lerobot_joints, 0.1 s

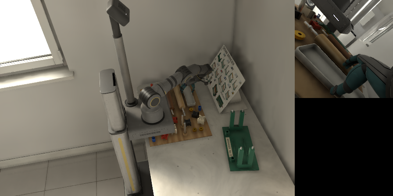R joints -25 77 23 51 7 95 -143, 346 300 783, -23 0 -97, -97 0 23, 66, tips 13 0 104, 18 79 105, 3 79 105. Torso joints 540. Base. Camera 2 -1339 2283, 2 74 -67, 98 -14 -12
{"j1.pos": -25.3, "j2.pos": 77.2, "j3.pos": 22.6, "j4.pos": 50.6, "j5.pos": 7.1, "j6.pos": 94.8, "j7.pos": -143.0, "grip.pos": 82, "thumb_x.pos": 12.7, "thumb_y.pos": -0.2, "thumb_z.pos": 104.1, "index_x.pos": 17.7, "index_y.pos": 78.5, "index_z.pos": 104.9, "middle_x.pos": 3.5, "middle_y.pos": 78.8, "middle_z.pos": 105.2, "t1.pos": 540.2, "forward.pos": 0.0, "left.pos": 0.0, "turn_left.pos": 0.0}

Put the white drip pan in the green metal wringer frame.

{"j1.pos": -25.7, "j2.pos": 79.7, "j3.pos": 22.3, "j4.pos": 48.8, "j5.pos": 6.6, "j6.pos": 94.2, "j7.pos": -143.7, "grip.pos": 82, "thumb_x.pos": 12.6, "thumb_y.pos": 0.0, "thumb_z.pos": 104.1, "index_x.pos": 17.7, "index_y.pos": 78.3, "index_z.pos": 105.0, "middle_x.pos": 3.5, "middle_y.pos": 78.6, "middle_z.pos": 105.2, "t1.pos": 540.2, "forward.pos": 0.0, "left.pos": 0.0, "turn_left.pos": 0.0}
